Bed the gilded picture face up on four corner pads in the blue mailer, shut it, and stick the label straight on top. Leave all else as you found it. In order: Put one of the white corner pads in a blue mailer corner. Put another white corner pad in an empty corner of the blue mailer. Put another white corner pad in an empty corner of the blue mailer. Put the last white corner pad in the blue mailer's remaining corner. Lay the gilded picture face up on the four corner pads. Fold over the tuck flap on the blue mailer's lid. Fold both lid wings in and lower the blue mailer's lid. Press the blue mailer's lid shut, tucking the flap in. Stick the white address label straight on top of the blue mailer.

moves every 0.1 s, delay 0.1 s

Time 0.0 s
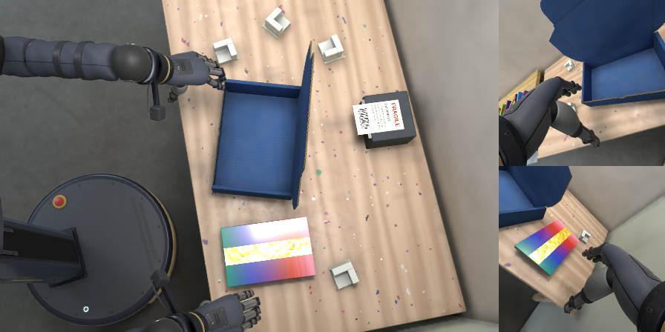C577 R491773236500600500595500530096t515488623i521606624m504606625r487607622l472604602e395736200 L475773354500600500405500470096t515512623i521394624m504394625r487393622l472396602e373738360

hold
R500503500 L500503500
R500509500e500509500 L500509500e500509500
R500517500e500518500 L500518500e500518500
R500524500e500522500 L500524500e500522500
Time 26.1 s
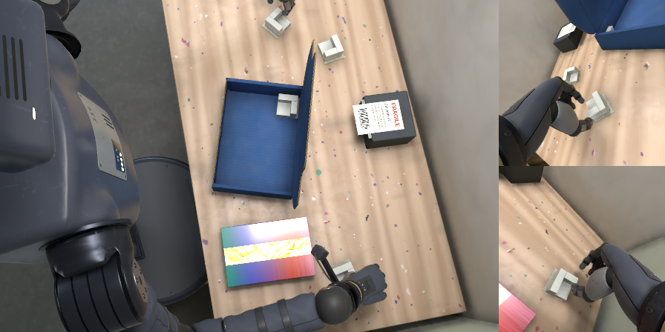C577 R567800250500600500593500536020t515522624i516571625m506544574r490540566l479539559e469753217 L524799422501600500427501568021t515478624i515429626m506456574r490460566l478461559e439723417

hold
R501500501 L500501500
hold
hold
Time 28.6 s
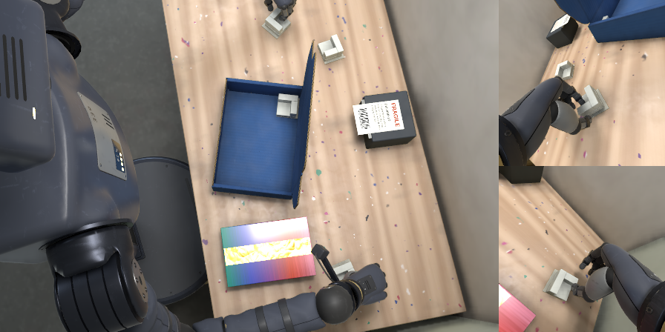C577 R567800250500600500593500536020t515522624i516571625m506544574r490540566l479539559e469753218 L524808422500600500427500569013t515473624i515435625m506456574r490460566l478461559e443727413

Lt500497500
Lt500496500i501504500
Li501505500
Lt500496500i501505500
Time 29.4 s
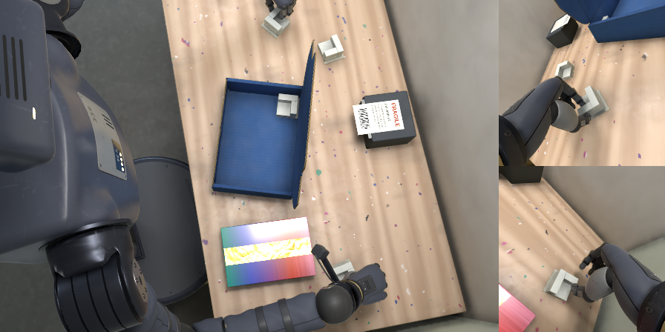C577 R567800250500600500593500536020t515522624i516571625m506544574r490540566l479539559e469753218 L524808422500600500427500569005t515469624i516442625m506456573r490460565l479461559e443727413

Lt501486496m500500497r500500497
Lm500500497r500500497l501500498
Lm500500497l501499498
Lm500500497r500500497l500499498
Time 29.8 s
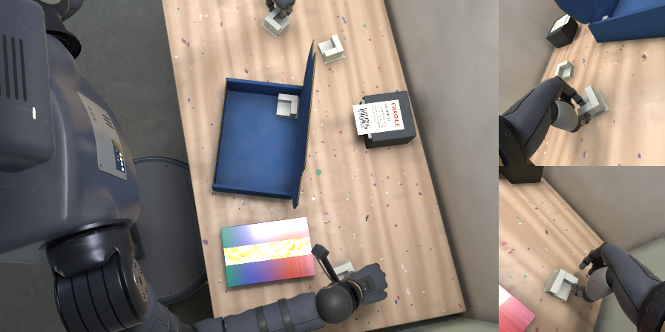C577 R567800250500600500593500536020t515522624i516571625m506544574r490540566l479539559e469753218 L524808422500600500427500569004t515468624i516442625m506456569r490460562l479461556e443727413

L500497500m500500497r500500497l500500498
L500491500
L498484490499498501500m500500497r500499497l500499498
L496478473496494503500
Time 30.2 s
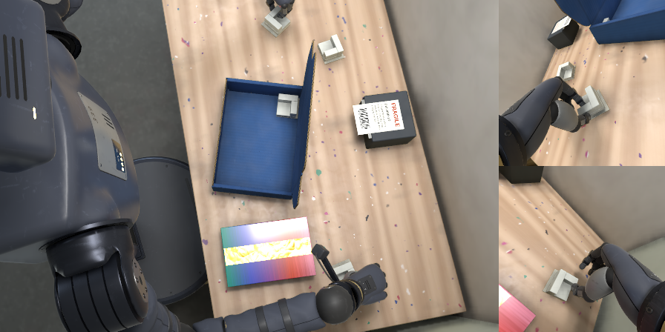C577 R567800250500600500593500536020t515522624i516571625m506544574r490540566l479539559e469753218 L524805422500600500427500569004t515468624i516442625m506456566r490460559l479460553e443726414

L494475460494491504500
L492474455493490504500m500499498r499499499l500499499
L490477454494489505500
L490479454494488505500
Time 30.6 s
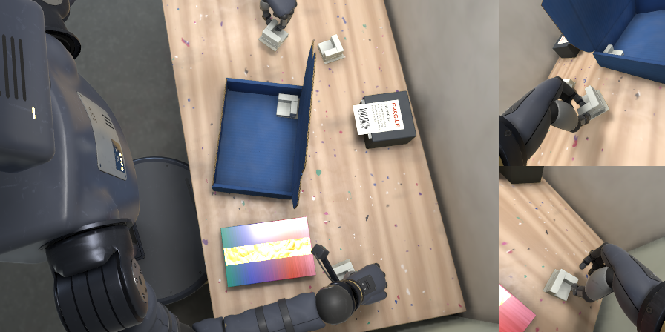C577 R567800250500600500593500536020t515522624i516571625m506544574r490540566l479539559e469753218 L521795405495600492419501559005t515468624i516442625m506455564r490459557l478459552e432723419

L489481453495489504500t502486496r500499499e485490508
L487484452496489503500
L485487451498490503500
L484491450499490503500
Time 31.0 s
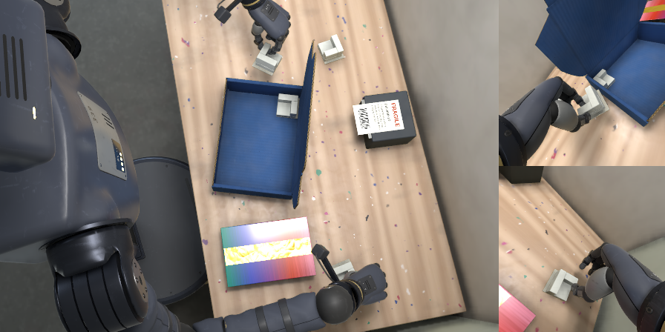C577 R567800250500600500593500536020t515522624i516571625m506544574r490540566l479539559e469753218 L515788384491598485410499545005t515468624i516442625m506455563r490458556l478458551e425719423

L484496450500490502500
L484501450501491501500
L484504450502491500500
L485507450503491500500
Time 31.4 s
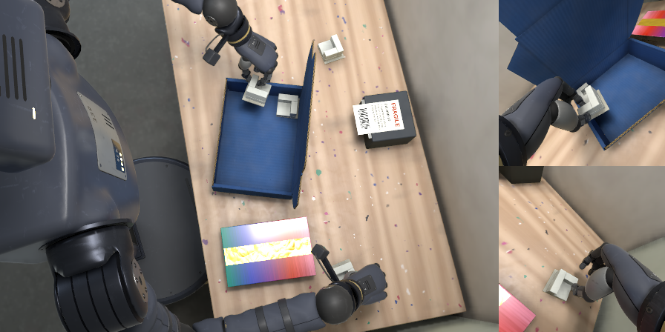C577 R567800250500600500593500536020t515522624i516571625m506544574r490540566l479539559e469753218 L508786363491598485405496532005t515468624i516442625m506455563r490458556l478458551e422723420

L486511450505491499500
L487513451506492498500
L488516451507492497500
L489518452508493496500
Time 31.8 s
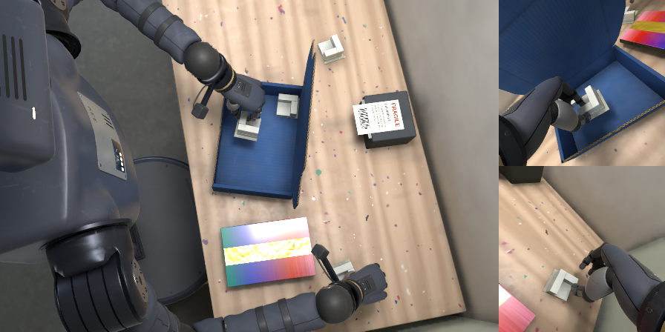C577 R567800250500600500593500536020t515522624i516571625m506544574r490540566l479539559e469753218 L502791342494599491402496520005t515468624i516442625m506455563r490458556l478458551e421738408

L490521453507494496500
L492524455505496497500
L494521466503498498500
L497511485
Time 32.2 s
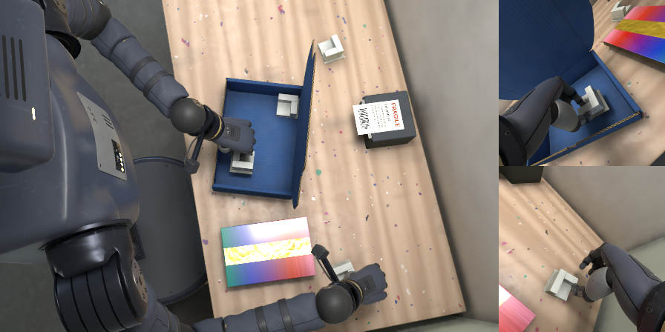C577 R567800250500600500593500536020t515522624i516571625m506544574r490540566l479539559e469753218 L498801322499600499401499512005t515468624i516442625m506455563r490458556l478458551e419751388

hold
L500500502
hold
hold
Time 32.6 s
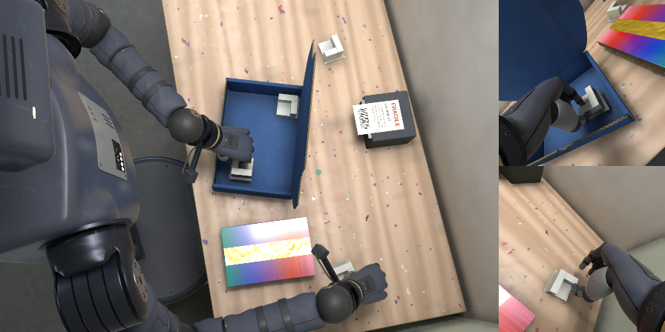C577 R567800250500600500593500536020t515522624i516571625m506544574r490540566l479539559e469753218 L497802320500600500401500511005t515468624i516442625m506455563r490458556l478458551e418753384

hold
R499500499
hold
hold
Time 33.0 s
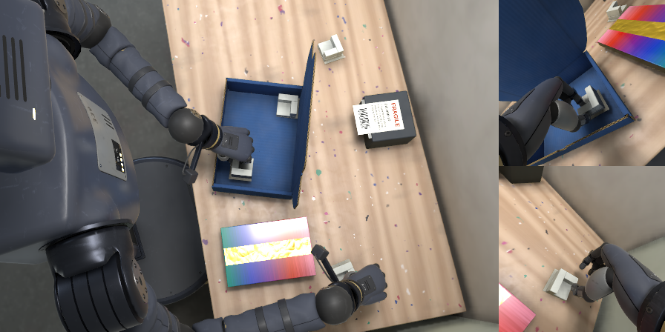C577 R567800250500600500593500536020t515522624i516571625m506544574r490540566l479539559e469753218 L497802320500600500401500512005t515468624i516442625m506455563r490458556l478458551e418753384

hold
hold
R500506500500499500500 L500504499500499501500
R499512500 L499508499
R499515500 L498510499499498501500
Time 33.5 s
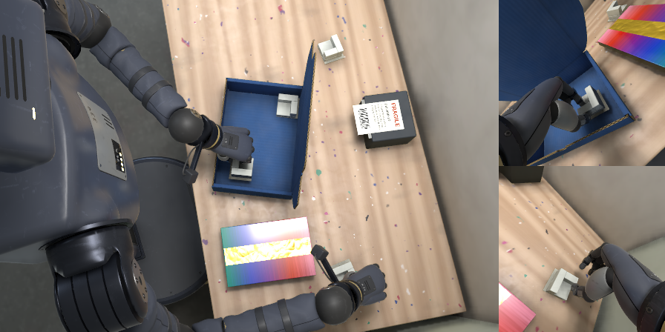C577 R567801250500600500593500536020t515522624i516571625m506544574r490540566l479539559e469753217 L497803320499600500401500511005t515468624i516442625m506455563r490458556l478458551e418753383

R499515500 L498509499e499501499
R499513500 L500508499499499500500e501500500
R500510501 L500506500
L500503500
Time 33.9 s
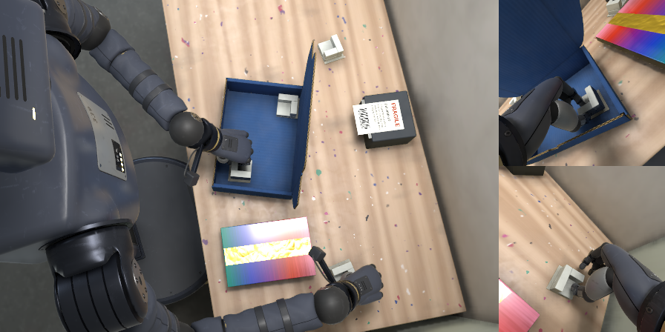C577 R566807250500600500593500537020t515522624i516571625m506544574r490540566l479539559e468754218 L497807320499600499400499509005t515468624i516442625m506455563r490458556l478458551e418754383

R500501500
hold
hold
Rt500504500i500497500 L500501499t502489497i502509497
L500500498t500496499i500503499
